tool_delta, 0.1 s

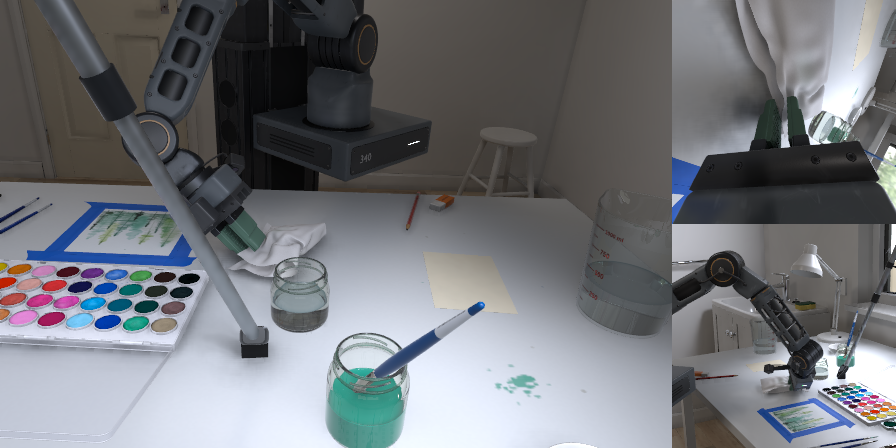R -106 332 616, 69 71 -10, 71 -70 -11, 12. Camera 358, 2 43 90, 100 -5 0

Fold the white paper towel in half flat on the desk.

R500500486500500500500
